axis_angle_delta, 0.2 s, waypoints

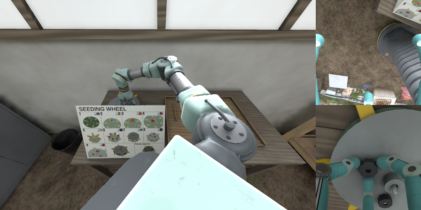R 573 -330 888, 0 0 -100, 95 31 0, 33, tips 0 -24 146, 21 12 147, -21 12 146. L 496 190 1209, 0 0 -100, 0 -100 0, 142, tips 0 82 147, 71 -41 147, -71 -41 147. Base. Head -50 46. Camera 79 -62 1445, 44 -53 -72, -77 -64 0

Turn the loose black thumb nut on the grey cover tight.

right position: 0.0 0.0 0.1; rotation: 0.01 0.01 1.00 7.3; gripper: 3.4; thumb: 0.0 0.0 0.0; index: 0.0 0.0 0.0; middle: 0.0 0.1 0.0
left position: 0.0 0.0 0.0
base: 0.0 0.0 0.0
